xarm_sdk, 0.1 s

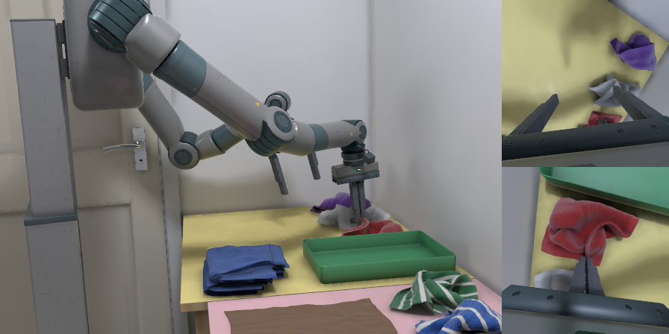R 733 -61 812, 10 2 -99, -99 9 -10, 3. L 614 100 901, 23 -7 -97, 93 32 19, 127. Base. Camera -46 -1543 1267, 29 94 -17, 95 -30 -5
right.set_servo_cartesian([733.0, -60.8, 812.4, -174.4, 1.8, -94.9])
right.set_gripper_position(21)
left.set_servo_cartesian([614.0, 99.6, 900.9, 168.7, 7.7, 107.3])
left.set_gripper_position(840)
base.move(0.0, 0.0, 0.0)

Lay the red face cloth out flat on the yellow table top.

right.set_servo_cartesian([701.4, -61.1, 833.5, -172.6, 3.5, -95.2])
right.set_gripper_position(26)
left.set_servo_cartesian([613.7, 99.4, 901.1, 168.7, 7.6, 107.3])
